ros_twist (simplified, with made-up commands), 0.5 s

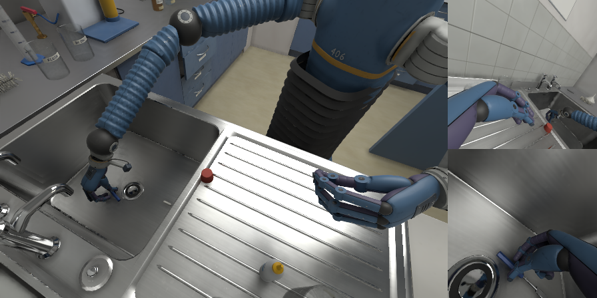R 1031 -127 15, -9 -2 -100, 95 28 -9, 20, tips 15 24 144, 23 59 141, 7 59 142, -9 31 71. L 623 321 437, 31 -85 -42, -94 -34 -1, 0, tips 15 -36 144, 23 -46 142, 6 -45 142, -10 -51 137. Camera 881 360 748, -36 -47 -80, -83 55 5

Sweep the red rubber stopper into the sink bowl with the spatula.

right_twist: {linear: {x: 0.000, y: 0.001, z: 0.001}, angular: {x: 0.00, y: 0.00, z: 0.00}}
right_gripper: {position: 0.011}
right_thumb: {thumb_x: 0.000, thumb_y: 0.010, thumb_z: 0.000}
right_index: {index_x: -0.001, index_y: -0.008, index_z: 0.001}
right_middle: {middle_x: 0.000, middle_y: -0.011, middle_z: 0.001}
right_ring: {ring_x: 0.000, ring_y: 0.000, ring_z: 0.000}
left_twist: {linear: {x: 0.000, y: 0.000, z: 0.000}, angular: {x: 0.00, y: 0.00, z: 0.00}}
left_gripper: {position: 0.000}
left_thumb: {thumb_x: 0.000, thumb_y: 0.000, thumb_z: 0.000}
left_index: {index_x: 0.000, index_y: 0.000, index_z: 0.000}
left_middle: {middle_x: 0.000, middle_y: 0.000, middle_z: 0.000}
left_ring: {ring_x: 0.000, ring_y: 0.000, ring_z: 0.000}
